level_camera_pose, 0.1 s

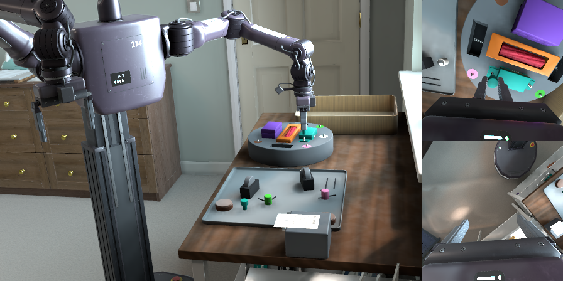R -379 378 1243, 0 100 0, 81 0 59, 110. L 290 648 1934, 0 100 0, 16 0 99, 23. Base. Camera 778, -3 33 94, 100 9 0
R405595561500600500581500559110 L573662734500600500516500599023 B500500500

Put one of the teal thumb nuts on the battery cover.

L573662733500600500516500599000
